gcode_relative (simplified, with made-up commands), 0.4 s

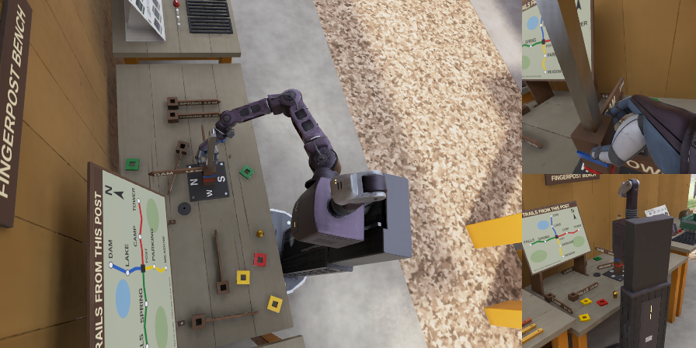R 464 -207 165, -25 71 -66, 94 35 2, 44, tips 14 11 105, 20 67 105, 5 67 105, -8 36 47, -18 35 42. Base. Camera 400 272 1303, -13 -39 -91, -97 -15 20

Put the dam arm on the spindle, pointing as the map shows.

G91 G1 X-0.7 Y-0.5 Z-2.8 A0.0 B0.0 C0.0 S57.3
M100 (thumb) -2.1 -37.5 6.0
M100 (index) 1.9 24.2 2.9
M100 (middle) 0.3 23.0 3.2
M100 (ring) 0.4 -0.5 1.4
